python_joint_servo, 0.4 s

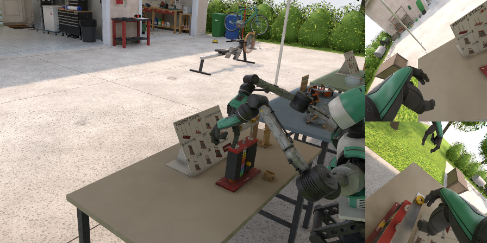R joints 119 23 -80 64 116 -78 -29, 585 -6 318, 1 1 -100, 26 96 1, 48, tips 15 16 124, 23 80 125, 6 77 125, -10 41 66, -21 39 60. L joints 125 66 -76 93 85 -92 26, 541 341 360, 0 0 -100, -100 1 0, 48, tips 15 -15 124, 24 -78 126, 6 -78 125, -10 -41 66, -21 -39 60. Torso joints 186. Base. Camera 231 1488 907, 37 -85 -37, -91 -41 5
right.servo_j([2.076, 0.395, -1.400, 1.124, 2.023, -1.367, -0.499])
right.gripper.move(0.048)
right.move_thumb(0.015, 0.016, 0.124)
right.move_index(0.023, 0.080, 0.125)
right.move_middle(0.006, 0.077, 0.125)
right.move_ring(-0.010, 0.041, 0.066)
right.move_little(-0.021, 0.039, 0.060)
left.servo_j([2.184, 1.151, -1.323, 1.631, 1.482, -1.607, 0.458])
left.gripper.move(0.048)
left.move_thumb(0.015, -0.015, 0.124)
left.move_index(0.024, -0.078, 0.126)
left.move_middle(0.006, -0.078, 0.125)
left.move_ring(-0.010, -0.041, 0.066)
left.move_little(-0.021, -0.039, 0.060)
torso.move(0.186)
base.move(0.000, 0.000, 0.000)

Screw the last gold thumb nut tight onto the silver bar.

right.servo_j([2.072, 0.438, -1.391, 1.175, 2.025, -1.377, -0.492])
right.gripper.move(0.042)
right.move_index(0.023, 0.071, 0.125)
left.servo_j([2.183, 1.149, -1.324, 1.628, 1.482, -1.605, 0.457])
left.move_thumb(0.015, -0.015, 0.125)
base.move(0.000, 0.000, -0.001)
